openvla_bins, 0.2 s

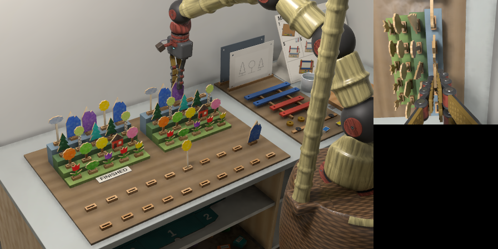R -31 -148 2030, -4 84 54, -58 -46 67, 3. Base. Camera 1155, 4 -84 -55

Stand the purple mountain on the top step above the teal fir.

128 131 131 128 128 128 0 128 128 128
